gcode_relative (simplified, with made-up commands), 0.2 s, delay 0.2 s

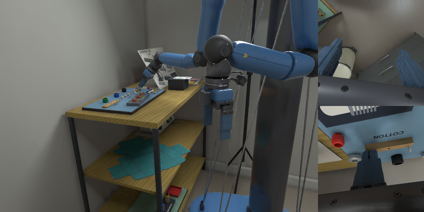R 374 -629 911, 52 -37 -77, 58 81 0, 1. L 288 215 939, 0 0 -100, 0 100 0, 94. Base. Camera 578 749 1200, -21 -93 -30, -97 24 -5

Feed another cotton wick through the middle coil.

T1 G91 G1 X9.3 Y32.9 Z5.7 A5.1 B9.9 C12.4 S0.0
